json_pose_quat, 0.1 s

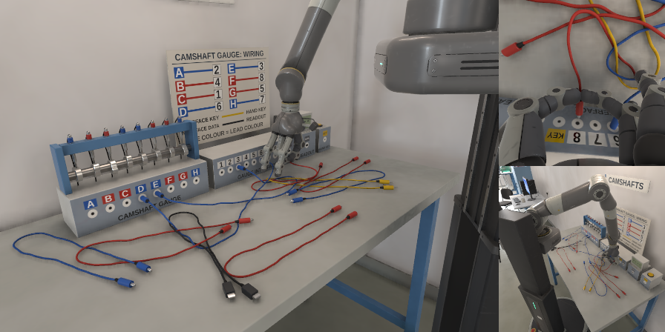R 390 -386 891, 4 -2 -100, 48 88 0, 0, tips 0 -13 158, 30 94 177, 0 7 160, -30 94 176. Base. Camera 230 698 1255, 25 -91 -33, -97 -25 -4
{"arm": {"position": [0.390, -0.386, 0.891], "rotation": [0.020, 0.247, 0.969, -0.006], "gripper": 0.000, "thumb": [0.000, -0.013, 0.158], "index": [0.030, 0.094, 0.177], "middle": [0.000, 0.007, 0.160], "ring": [-0.030, 0.094, 0.176]}, "base": [0.000, 0.000, 0.000]}

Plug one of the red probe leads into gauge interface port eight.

{"arm": {"position": [0.392, -0.387, 0.891], "rotation": [0.021, 0.247, 0.969, -0.007], "thumb": [0.000, -0.007, 0.154], "index": [0.030, 0.095, 0.176], "middle": [0.000, -0.004, 0.153], "ring": [-0.030, 0.095, 0.176]}}
